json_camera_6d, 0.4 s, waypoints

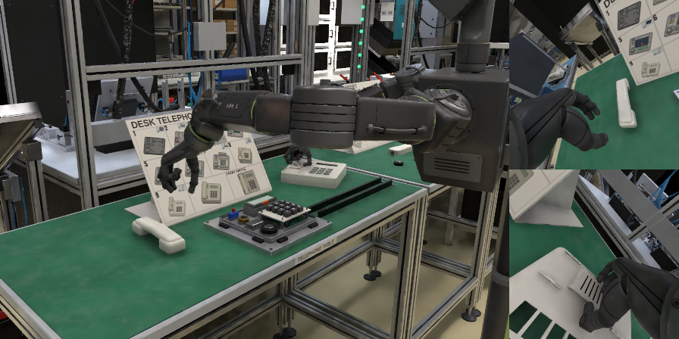R 153 -10 1670, 0 96 29, -93 -11 34, 22, tips 13 15 91, 14 63 91, 5 37 60, -8 34 53, -18 33 48. L -158 39 1026, 1 95 30, 96 8 -29, 31, tips 13 -17 104, 20 -61 105, 5 -62 105, -8 -34 56, -18 -33 50. Base. Camera 506, 0 -96 -29
{"right": {"position": [0.153, -0.010, 1.670], "rotation": [-0.360, 0.270, -0.893, -0.933, -0.108, 0.343], "gripper": 0.022, "thumb": [0.013, 0.015, 0.091], "index": [0.014, 0.063, 0.091], "middle": [0.005, 0.037, 0.060], "ring": [-0.008, 0.034, 0.053], "little": [-0.018, 0.033, 0.048]}, "left": {"position": [-0.158, 0.039, 1.026], "rotation": [0.295, -0.294, 0.909, 0.955, 0.076, -0.286], "gripper": 0.031, "thumb": [0.013, -0.017, 0.104], "index": [0.020, -0.061, 0.105], "middle": [0.005, -0.062, 0.105], "ring": [-0.008, -0.034, 0.056], "little": [-0.018, -0.033, 0.050]}, "base": [0.000, 0.000, 0.000]}

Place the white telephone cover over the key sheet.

{"right": {"position": [0.152, -0.040, 1.661], "rotation": [-0.360, 0.269, -0.893, -0.933, -0.108, 0.343], "gripper": 0.008, "thumb": [0.014, 0.030, 0.086], "index": [0.017, 0.047, 0.085], "middle": [0.005, 0.037, 0.056], "ring": [-0.008, 0.034, 0.051], "little": [-0.018, 0.034, 0.045]}, "left": {"position": [-0.158, 0.039, 1.026], "rotation": [0.295, -0.294, 0.909, 0.955, 0.075, -0.286], "gripper": 0.032, "thumb": [0.013, -0.017, 0.104], "index": [0.020, -0.061, 0.105], "middle": [0.005, -0.062, 0.105], "ring": [-0.009, -0.034, 0.055], "little": [-0.018, -0.033, 0.050]}, "base": [0.000, 0.000, 0.000]}
